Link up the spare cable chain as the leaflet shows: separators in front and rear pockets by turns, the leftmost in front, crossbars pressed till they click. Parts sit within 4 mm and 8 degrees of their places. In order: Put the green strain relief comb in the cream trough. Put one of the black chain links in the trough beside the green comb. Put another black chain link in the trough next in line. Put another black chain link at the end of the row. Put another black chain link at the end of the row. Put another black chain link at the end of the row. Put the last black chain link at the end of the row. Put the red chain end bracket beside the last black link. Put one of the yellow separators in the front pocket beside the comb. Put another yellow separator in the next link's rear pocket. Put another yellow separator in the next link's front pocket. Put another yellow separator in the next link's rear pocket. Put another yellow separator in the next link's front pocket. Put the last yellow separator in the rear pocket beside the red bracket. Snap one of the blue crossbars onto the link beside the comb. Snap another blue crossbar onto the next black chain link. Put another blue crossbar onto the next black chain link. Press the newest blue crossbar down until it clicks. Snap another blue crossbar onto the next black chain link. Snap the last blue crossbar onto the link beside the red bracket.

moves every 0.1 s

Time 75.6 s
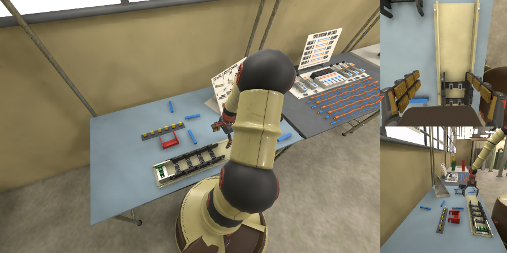C554 R554706376498600499539500408125e542550316

R546500552
R546499551501499498500
R545500551
R545500551
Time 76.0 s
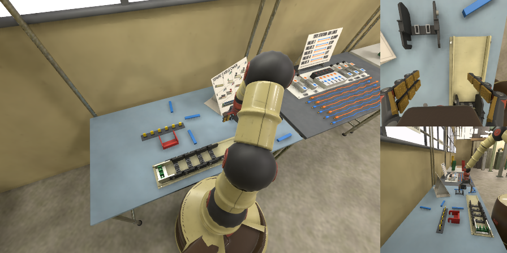C554 R570706395499600499539499408125e551558329

R544501551
R542501549
R537504542501499499500
R530505534
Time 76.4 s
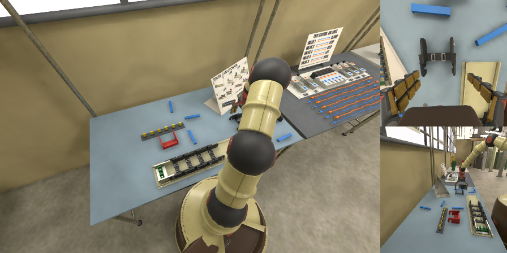C554 R586707414499600499540499408125e560568340

R521508523
R513508514
R505505506
hold
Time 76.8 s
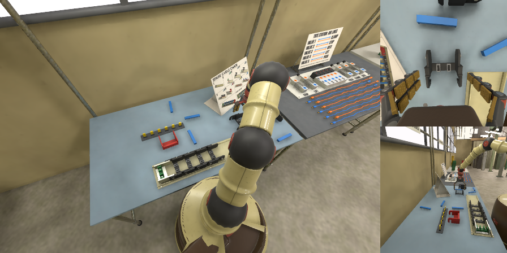C554 R592710421500600499540499408125e563575345

hold
hold
R500500499
R501505499
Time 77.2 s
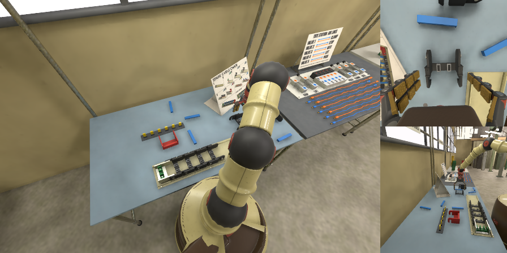C554 R593711422500600500540500408125e563575345

R501511499
R500517499500501500500
R500518499
R500516499
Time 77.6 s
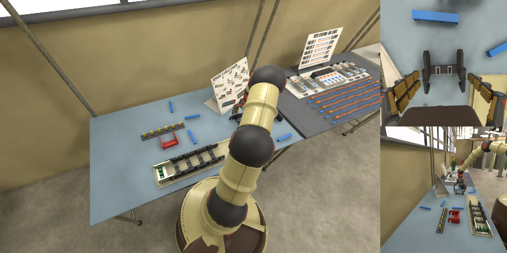C554 R593718422500600499539499408125e564579348

R500510499
R500504499
hold
hold
R499498499501500500477
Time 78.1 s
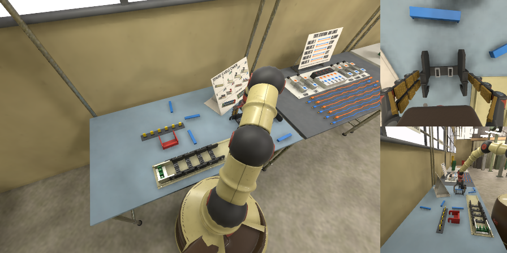C554 R593721422500600500539500408125e565581349

hold
hold
hold
hold
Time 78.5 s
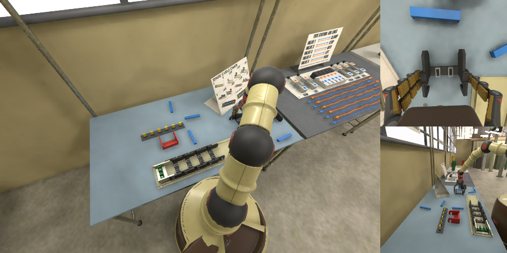C554 R593721422500600500539500408115e565580349

hold
hold
hold
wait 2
R500487498
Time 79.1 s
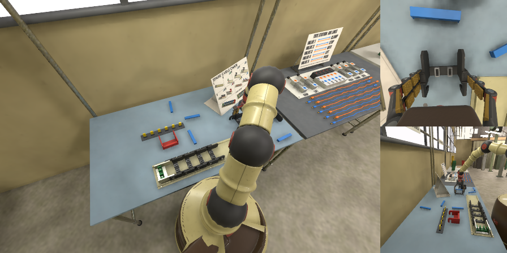C554 R593720422500600500539500408109e565580349

R499474496
R495458490
R487453479
R477459464
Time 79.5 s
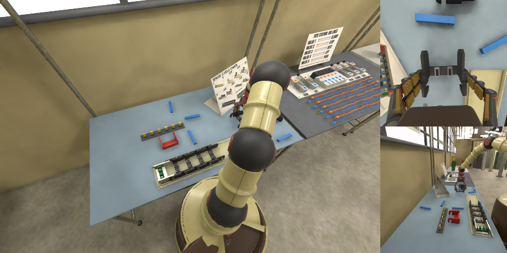C554 R590708418500600501539501408109e561570341

R468472450
R463486442499501500500
R462493441
R462498440498501501500
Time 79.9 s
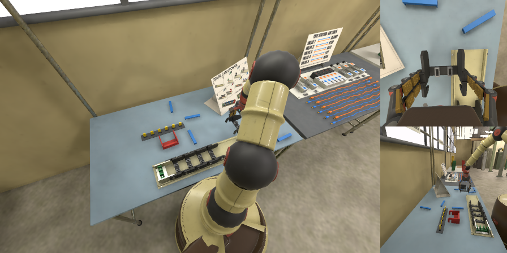C554 R577700398501600502539501408109e553556326

R462499440
R463499442
R464500444
R469503450
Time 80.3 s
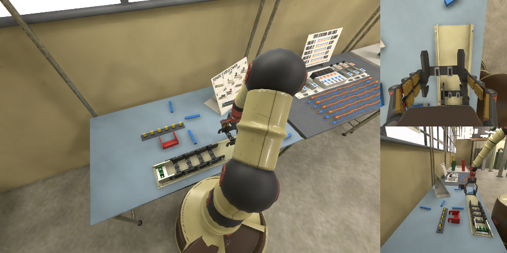C554 R563700375501600501538500408109e546548312

R474505459
R483509472499501501500
R490511484
R496508493
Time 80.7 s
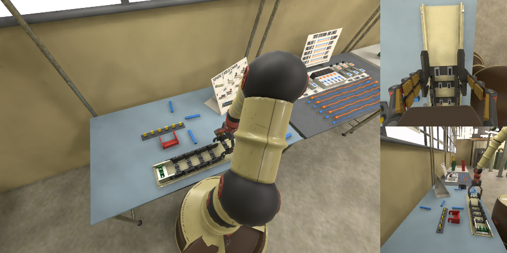C554 R556703364500600500537500407109e543547308

R499503498500500500500
hold
hold
R500497498
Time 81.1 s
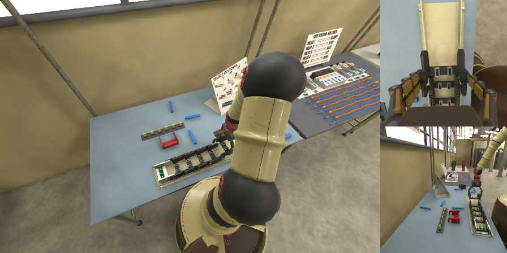C554 R555705363500600500537500407109e543548308

hold
R500498499
hold
hold
hold
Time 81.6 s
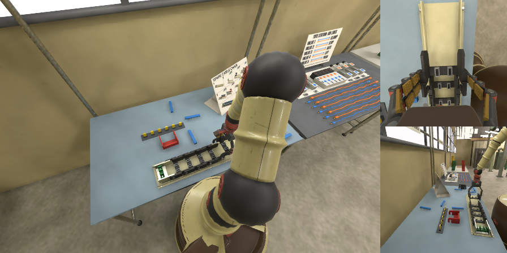C554 R555705363500600500537500407109e543548308

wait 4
R500500499
R500502499
R500504498
R499504498
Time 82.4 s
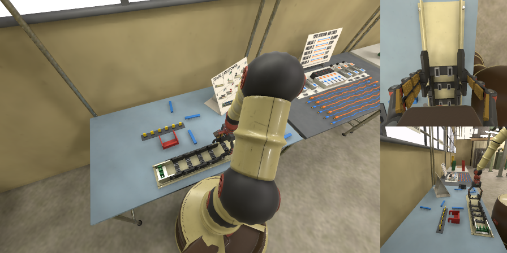C554 R555707363500600500537500407109e543548309

R499504498
R499504499
R500504499
R500505498
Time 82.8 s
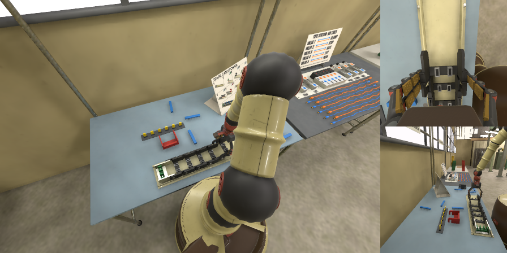C554 R555709363500600500537500407109e543549311

R500505498
R500504498
R500503499
R500504499
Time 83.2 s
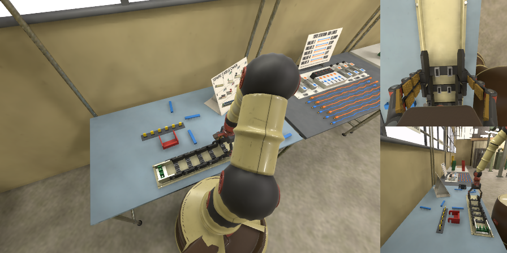C554 R555711362500600500537500407109e544551313

R500505499
R500505499
R500504499
R500504498
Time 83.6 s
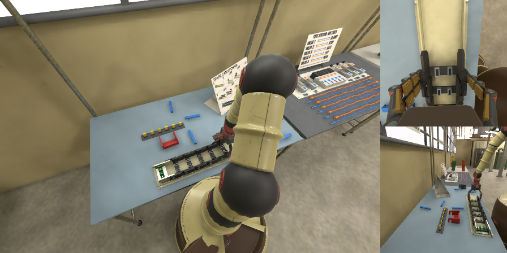C554 R555714363500600500537500407109e544552315

R499504498
R499504498
R500504499
R500504499
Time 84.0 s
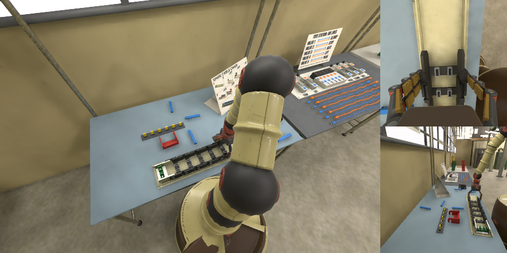C554 R555717362500600500537500407109e545554317

R500504499
R500504499
R500504499
R500504499
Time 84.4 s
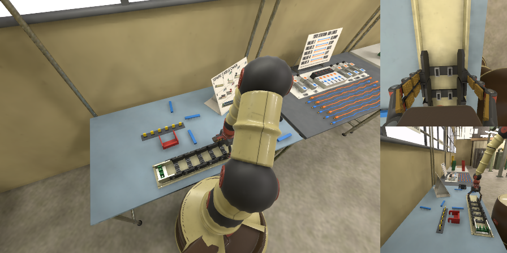C554 R555719362500600500537500407109e545555319

hold
hold
R499500498500500500512
hold
hold
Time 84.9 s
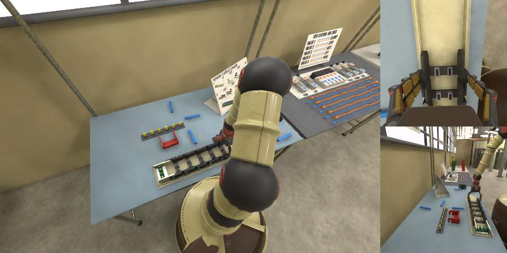C554 R555720363500600500537500407110e545556319

hold
hold
hold
R500494499
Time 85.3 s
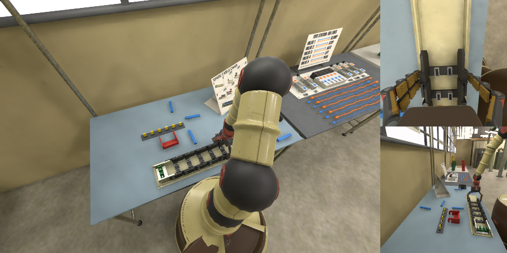C554 R555720362500600500537500407122e545556319

R500482499
R505471503500499500500
R518464511500497500500
R533467522500492500503
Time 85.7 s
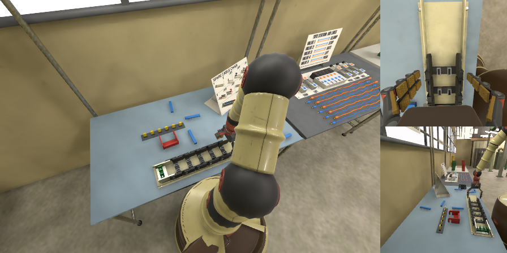C554 R559709366500600500540500408122e545551314

R548478535500485500500
R556491541499479500500
R560499543499475500500
R560500543500473499500
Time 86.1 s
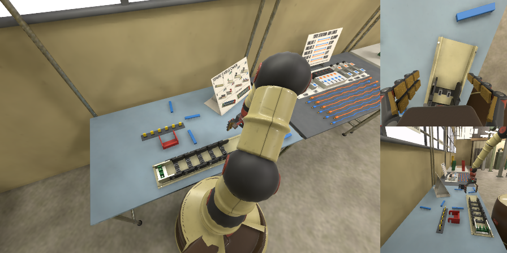C554 R581706382499600499565500424125e554554320

R560499542501470499500
R559498541501468499500
R559498542501467499500
R559500543501467499500
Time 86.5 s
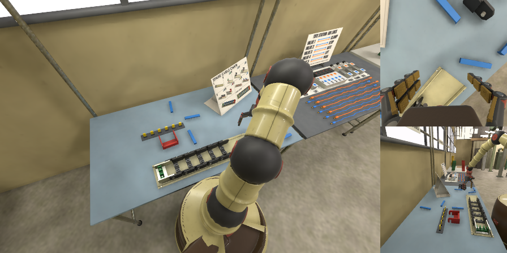C554 R601706397499600499589501455125e567563331

R560500543501467499500
R560500542501468499500
R560499542501469499500
R559499542501471499500
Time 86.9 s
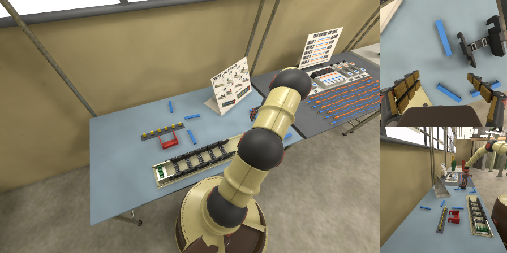C554 R628706416499600499600501504125e579578341

R557500541501474499500
R553501538502478498500
R547503534502483498500
R539504528502488499500
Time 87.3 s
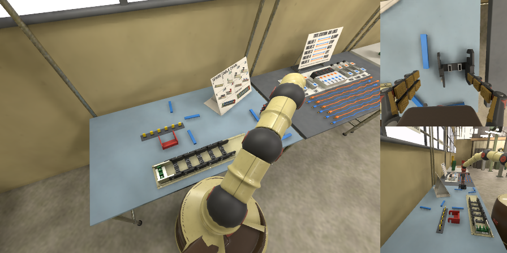C554 R646707430499600499595501531125e591598350

R528508519501493499500
R517509512
R506505505
hold
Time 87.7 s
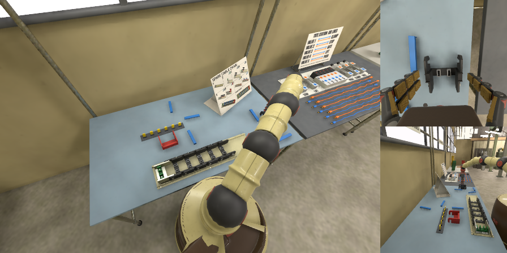C554 R654711436499600499593501537125e595612353

R499497498501500499500
R499498498
hold
R500503499
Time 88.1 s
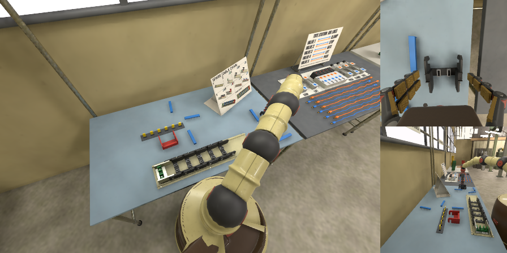C554 R654711436500600500593500537125e595612354

R500509499
R500515498
R500518498
R499516497
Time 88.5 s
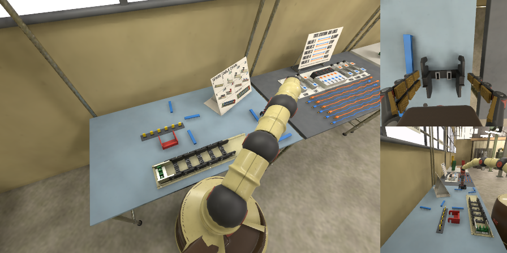C554 R655716436500600500593500537125e596616354

R499512498
R499506498
hold
hold
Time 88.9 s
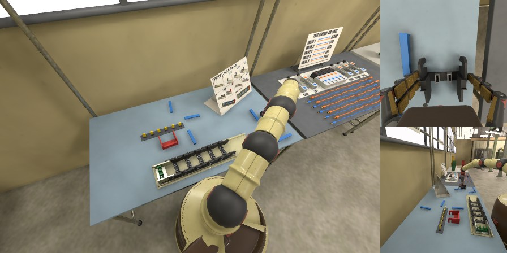C554 R655720436500600500593500537125e596618355

R499497498501500500476
hold
hold
hold
hold
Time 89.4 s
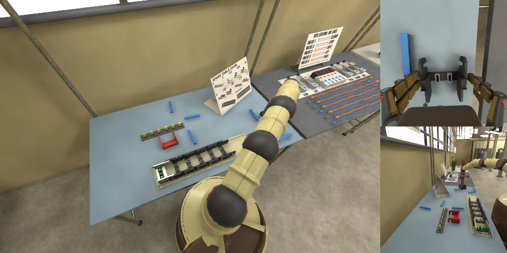C554 R654720436500600500593500537125e596617354

hold
hold
hold
hold
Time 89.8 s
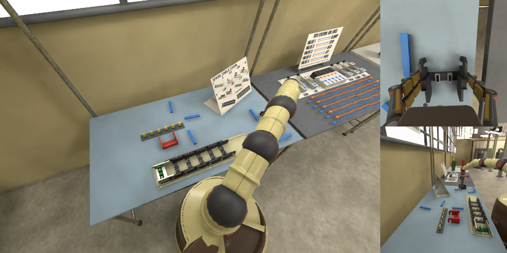C554 R654720436500600500593500537110e596617354

hold
hold
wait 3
R499498497
hold
